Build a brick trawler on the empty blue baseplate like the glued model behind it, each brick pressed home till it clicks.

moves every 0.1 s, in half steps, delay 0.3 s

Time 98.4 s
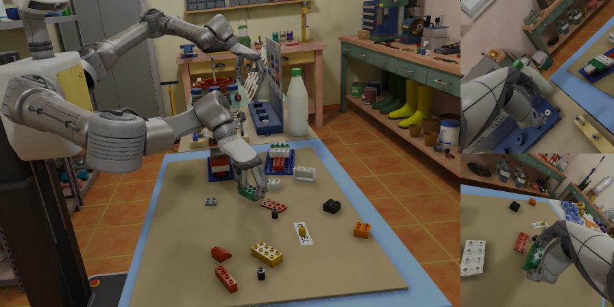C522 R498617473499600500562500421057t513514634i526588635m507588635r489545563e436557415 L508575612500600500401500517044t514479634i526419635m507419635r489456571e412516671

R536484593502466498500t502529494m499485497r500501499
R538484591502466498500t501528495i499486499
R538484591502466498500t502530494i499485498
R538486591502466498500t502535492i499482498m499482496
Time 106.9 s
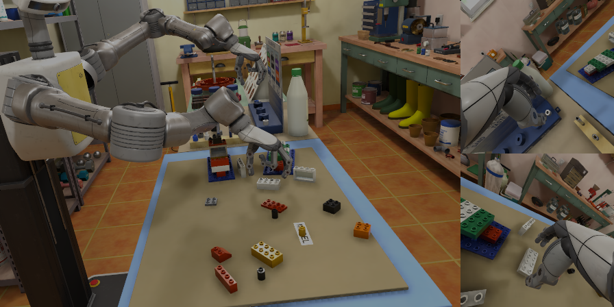C522 R511618496500600500595500469079t511503634i525599635m507599635r489544571e443557425 L508575612500600500401500517044t514479634i526419635m507419635r489456571e412516671

R498512498
R498502498500500500500
hold
hold
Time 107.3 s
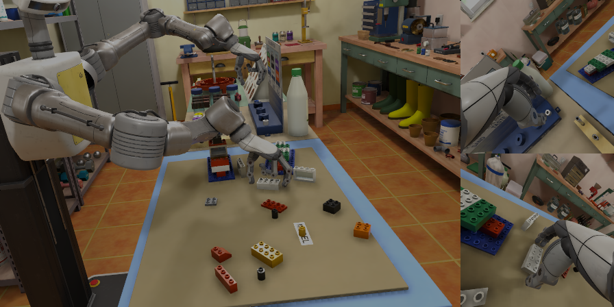C522 R511625496500600500595500469079t511503634i525599635m507599635r489544571e443561425 L508575612500600500401500517044t514479634i526419635m507419635r489456571e412516671

Rt500503500i500498500m500498500
R498500500t501507500i500494500m500495500
Rt502509500i500491500m500492500
Rt502511500i500490500m500490500
Rt502510500i500490500m500489500
Rt500508500i500496500m500497500
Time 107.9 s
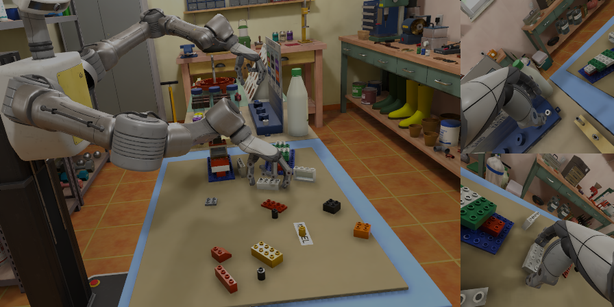C522 R511625496500600500595500469074t511506634i525596635m507597635r489544571e443562426 L508575612500600500401500517044t514479634i526419635m507419635r489456571e412516671

Rt502526496i499489499m500491498r500500497
R498494498t504542489i498482497m499483495
R500480502t504545487i498478496m499480494r500500497
R504464510t505546486i498475495m499476493r500500497
